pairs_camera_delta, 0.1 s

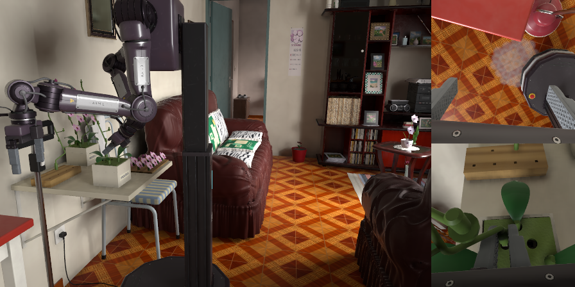R -490 35 1533, -71 64 29, 18 -23 96, 12. L -545 59 996, 0 97 23, 4 -23 97, 110. Base. Camera 542, 0 -97 -23

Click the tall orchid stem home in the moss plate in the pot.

R: position x=+1 y=+3 z=-1 rotation rx=+0.5 ry=+1.4 rz=+0.8 grip=-11 | L: position x=+0 y=+0 z=+0 rotation rx=-0.1 ry=+0.0 rz=+0.1 | base forward=+0 left=+0 turn_left=+0.0
